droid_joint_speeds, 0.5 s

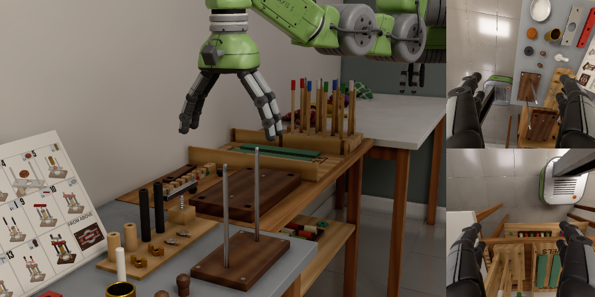R joints 72 -53 91 76 116 153 -46, 174 -472 1019, 0 0 -100, 0 100 0, 126, tips 18 -74 147, 18 74 147, -18 74 147, -18 -74 147. L joints 70 15 71 32 106 163 -137, 253 668 1108, 0 0 -100, 99 11 0, 126, tips 18 74 147, 18 -74 147, -18 -74 147, -18 74 147. Torso joints 802. Base. Camera -150 1404 1301, 48 -84 -26, -87 -49 -2

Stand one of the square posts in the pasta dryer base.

[-0.01, 0.15, -0.10, 0.13, 0.16, 0.00, -0.16, 0.11, 0.000, 0.011, -0.001, 0.000, -0.010, -0.001, 0.000, -0.010, -0.001, 0.000, 0.010, -0.001, 0.00, 0.01, 0.04, -0.06, 0.03, -0.03, 0.03, 0.00, 0.000, 0.000, 0.000, 0.000, 0.000, 0.000, 0.000, 0.000, 0.000, 0.000, 0.000, 0.000, -0.007, 0.000, 0.000, 0.000]
